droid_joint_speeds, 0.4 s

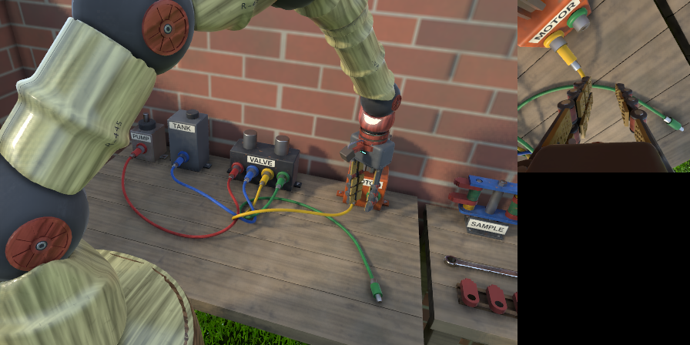R joints 28 42 26 66 -1 41 8, 669 -335 109, 5 -4 -100, -57 -82 0, 36. Torso joints 352. Base. Camera -181 -309 693, 81 24 -54, 31 -95 4

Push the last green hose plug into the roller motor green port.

[0.17, -0.26, 0.16, 0.30, -0.13, -0.16, 1.82, 0.73, 0.000, 0.000, 0.000, 0.000]
